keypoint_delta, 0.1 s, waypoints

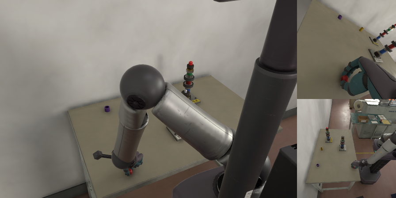R -71 826 677, 1 100 0, 16 0 99, 13, tips 16 34 124, 23 62 125, 7 63 125, -10 40 61, -21 40 55. Camera 1605, 1 57 82, 100 -1 0

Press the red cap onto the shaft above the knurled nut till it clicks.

R502476501501500514498500488t500511496i499495498m500493497r500500497l500500498
